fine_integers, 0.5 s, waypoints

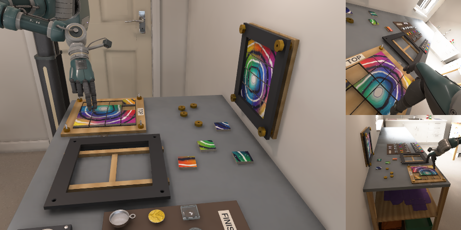R 252 -543 78, 1 -1 -100, 32 -95 1, 96, tips 15 -12 123, 24 106 124, 6 106 125, -10 40 66, -22 39 60. Base. Camera 508 -1386 452, 3 89 -46, 100 -3 2
25172,-54318,7774,30909,5077,145,9600,1520,-1222,12301,2372,10599,12421,644,10594,12547,-998,4012,6638,-2170,3898,6003,0,0,0

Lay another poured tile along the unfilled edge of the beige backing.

25177,-54321,7769,30909,5082,151,9600,1553,-1261,12351,2366,10614,12425,638,10616,12544,-1003,4020,6669,-2131,3903,6022,-8948,-9988,2023
